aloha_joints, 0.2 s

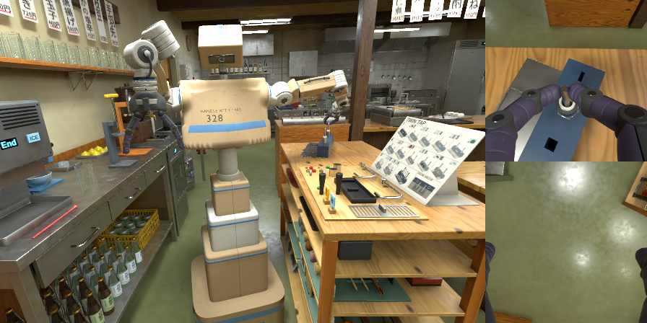R joints 128 7 -143 50 -84 57 28, 488 -283 1139, 0 0 -100, 0 100 0, 126, tips 0 -74 146, 0 74 147. L joints 145 76 63 71 21 24 -4, -302 768 1017, -69 14 -71, 20 98 -1, 4, tips 0 9 146, 0 -11 146. Torso joints 529. Base. Camera 1200 -194 1296, -93 21 -30, 23 97 -4
[2.525, 1.320, 1.101, 1.243, 0.363, 0.419, -0.065, 0.03, 0.000, 0.009, 0.146, 0.000, -0.011, 0.146, 2.239, 0.114, -2.489, 0.870, -1.458, 1.001, 0.493, 1.00, 0.000, -0.074, 0.146, 0.000, 0.074, 0.147, 0.529, 0.000, 0.000, 0.000]

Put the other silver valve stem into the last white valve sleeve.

[2.525, 1.319, 1.100, 1.243, 0.364, 0.419, -0.065, 0.10, 0.000, 0.014, 0.146, 0.000, -0.016, 0.146, 2.239, 0.114, -2.489, 0.870, -1.458, 1.001, 0.493, 1.00, 0.000, -0.074, 0.146, 0.000, 0.074, 0.147, 0.529, 0.000, 0.000, 0.000]
